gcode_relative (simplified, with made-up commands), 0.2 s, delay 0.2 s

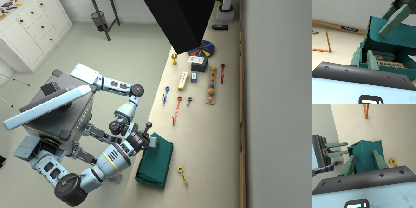R 580 -20 175, 10 43 -90, 99 0 11, 54. L 515 26 112, 100 -4 -7, -4 -100 -4, 20. Base. Camera 829 -380 1082, -26 54 -80, 96 26 -14

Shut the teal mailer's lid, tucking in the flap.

T1 G91 G1 X-13.4 Y-0.1 Z-14.6 A-0.4 B-7.5 C0.0 S53.1
T2 G91 G1 X1.2 Y-5.0 Z-30.0 A-0.4 B1.6 C-1.6 S20.5
